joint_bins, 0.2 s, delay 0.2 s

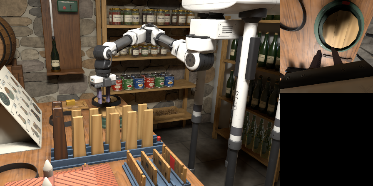R joints 77 106 -96 117 -79 78 109, 651 -141 125, 0 0 -100, -95 -32 0, 32. Torso joints 665. Base. Camera 893 978 502, -34 -90 -29, -94 35 2

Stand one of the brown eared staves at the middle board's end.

101 129 133 106 134 138 99 75 128 128 128 128
